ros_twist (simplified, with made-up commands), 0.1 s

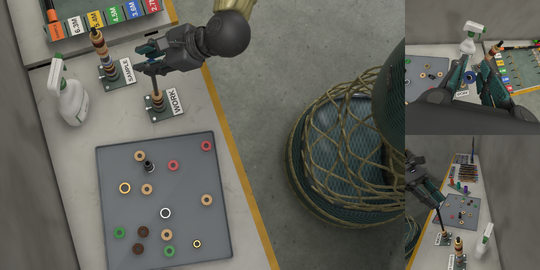R 769 39 342, 71 0 -70, 0 -100 0, 28. Camera 642 452 1371, -1 -24 -97, -100 -8 2

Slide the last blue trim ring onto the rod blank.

twist: {linear: {x: 0.000, y: 0.009, z: -0.045}, angular: {x: 0.00, y: 0.00, z: 0.00}}
gripper: {position: 0.000}
